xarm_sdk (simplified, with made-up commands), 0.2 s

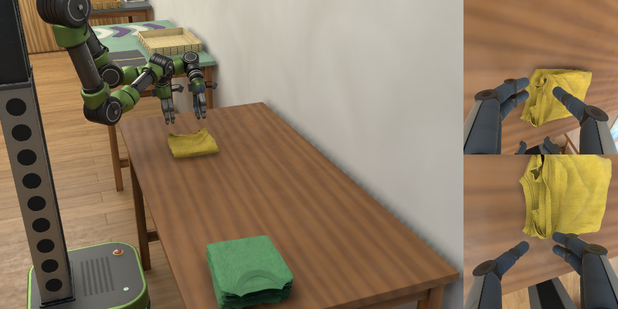R 422 74 88, 6 -28 -96, 0 -96 28, 36, tips 0 -27 145, 12 26 147, -12 26 146. L 565 75 88, 0 -38 -92, 0 -92 38, 37, tips 0 28 146, 12 -26 147, -12 -26 147. Base. Camera 62 -1904 876, 27 86 -43, 95 -31 -3
right.set_servo_cartesian([421.7, 73.9, 88.1, 163.5, -3.0, 0.9])
right.set_gripper_position(246)
right.move_thumb(0.0, -27.2, 145.1)
right.move_index(11.5, 26.5, 146.6)
right.move_middle(-11.5, 26.2, 146.5)
left.set_servo_cartesian([564.6, 74.9, 88.2, 157.6, 0.0, -0.2])
left.set_gripper_position(246)
left.move_thumb(0.0, 27.6, 145.5)
left.move_index(11.5, -26.3, 146.9)
left.move_middle(-11.5, -25.9, 146.6)
base.move(0.0, 0.0, 0.0)

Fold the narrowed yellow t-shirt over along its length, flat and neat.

right.set_servo_cartesian([423.9, 70.9, 99.5, 172.3, -2.5, 0.2])
right.move_thumb(0.0, -27.8, 145.5)
right.move_index(11.5, 26.8, 146.6)
right.move_middle(-11.5, 26.6, 146.3)
left.set_servo_cartesian([564.1, 72.0, 100.7, 168.2, -0.2, -0.2])
left.set_gripper_position(252)
left.move_thumb(0.0, 28.3, 145.7)
left.move_index(11.5, -27.0, 146.9)
left.move_middle(-11.5, -26.0, 146.6)
base.move(0.0, 0.1, 0.0)
